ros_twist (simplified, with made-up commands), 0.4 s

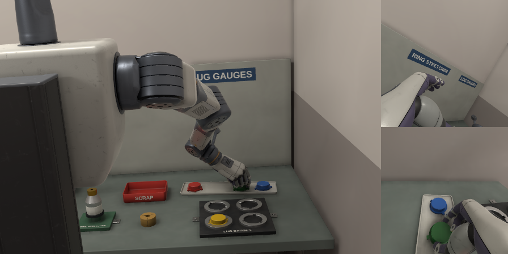R 660 -428 25, 39 -22 -89, -50 -87 0, 25, tips 15 19 124, 15 76 126, 6 44 74, -10 40 66, -21 39 59. L 617 67 346, 5 -98 -20, -94 3 -34, 96, tips 15 12 123, 21 -106 124, 4 -106 125, -13 -107 122, -28 -104 102. Base. Camera -833 -310 654, 96 3 -26, 1 -100 -6

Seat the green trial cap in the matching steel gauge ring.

right_twist: {linear: {x: -0.008, y: 0.000, z: 0.015}, angular: {x: 0.00, y: 0.00, z: -0.02}}
right_gripper: {position: 0.011}
right_thumb: {thumb_x: 0.000, thumb_y: 0.000, thumb_z: -0.002}
right_index: {index_x: 0.000, index_y: 0.004, index_z: 0.000}
right_middle: {middle_x: 0.000, middle_y: 0.000, middle_z: -0.008}
right_ring: {ring_x: 0.000, ring_y: 0.000, ring_z: -0.006}
right_little: {little_x: 0.002, little_y: 0.000, little_z: -0.008}
left_twist: {linear: {x: 0.000, y: 0.000, z: 0.000}, angular: {x: 0.00, y: 0.00, z: 0.00}}
left_gripper: {position: 0.096}
left_thumb: {thumb_x: 0.000, thumb_y: 0.000, thumb_z: 0.000}
left_index: {index_x: 0.000, index_y: 0.000, index_z: 0.000}
left_middle: {middle_x: 0.000, middle_y: 0.000, middle_z: 0.000}
left_ring: {ring_x: 0.000, ring_y: 0.000, ring_z: 0.000}
left_little: {little_x: 0.000, little_y: 0.000, little_z: 0.000}
cmd_vel: {linear: {x: 0.000, y: 0.000}, angular: {z: 0.000}}
